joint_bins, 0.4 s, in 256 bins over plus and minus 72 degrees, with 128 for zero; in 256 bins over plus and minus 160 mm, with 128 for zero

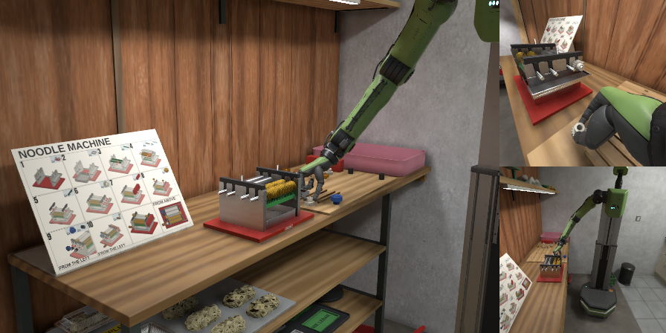R joints -33 40 55 19 91, 207 -513 35, 35 32 -88, 69 -73 0, 7, tips 15 30 124, 16 60 125, 7 44 69, -10 40 60. Torso joints 927. Base. Camera 1316 514 469, -63 -75 -22, -77 64 0

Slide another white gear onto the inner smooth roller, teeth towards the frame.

113 142 144 132 132 0 128 128 128 128 128 128 128 128 125 128 129 126 128 128 128 128
